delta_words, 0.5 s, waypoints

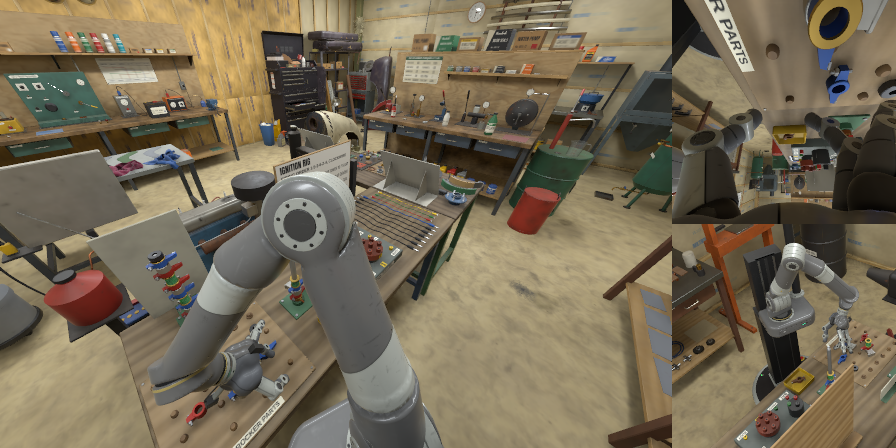R -170 693 265, 40 85 35, -62 -3 78, 58, tips 0 -42 176, 30 122 160, 0 39 178, -30 124 157. Camera 769, 0 60 80, 100 0 0

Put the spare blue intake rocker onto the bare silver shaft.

R left 83 down 10 away 38 ccw 8 close 1t500500500i500504496m500500500r500500500
